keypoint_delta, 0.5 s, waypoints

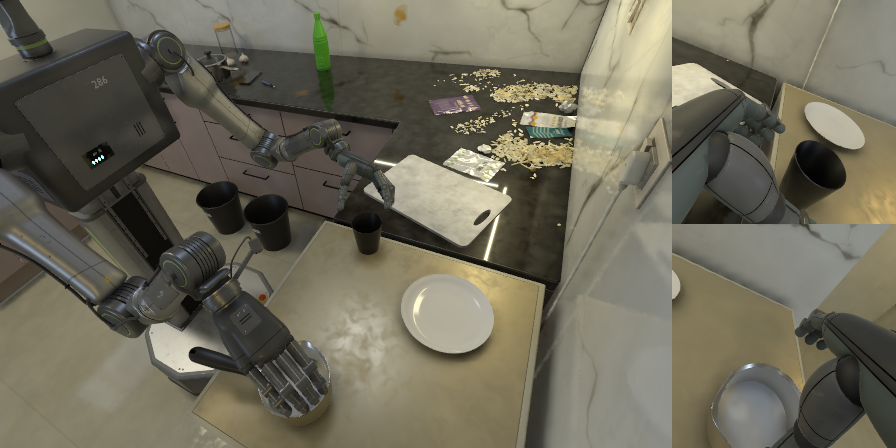R -154 602 262, 13 99 -7, 69 -14 -71, 114, tips 18 -38 129, 25 149 130, 5 149 131, -15 150 127, -36 146 103. L 6 626 687, -8 56 -82, -100 1 10, 108, tips 18 7 148, 25 -119 149, 5 -119 149, -15 -120 145, -33 -119 124. Camera 728, -8 71 70, 99 11 0

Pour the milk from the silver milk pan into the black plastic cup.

R499508501491498497491502496t500500501i500500500m500500499r500500500l500500500 L500508493505498498496499500t499500500i500500499m500501500r500500500l500499500
